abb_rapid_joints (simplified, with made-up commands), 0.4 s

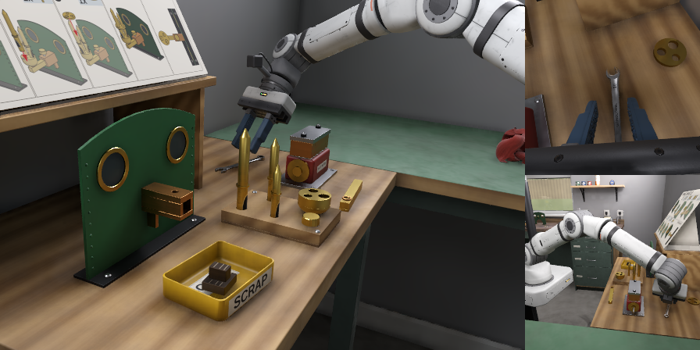R joints 16 58 55 39 77 68, 763 -54 865, 6 62 -78, 99 -10 0, 36. Torso joints 406. Camera 206 720 1132, 52 -79 -33, -82 -57 6
MoveAbsJ [15.5,58.4,55.2,38.8,77.4,67.7], v10, fine, tool0;
g_MoveTo 35.8;
Set_torso [406.4];

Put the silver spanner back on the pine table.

MoveAbsJ [16.3,44.9,67.7,38.5,78.7,67.8], v300, fine, tool0;
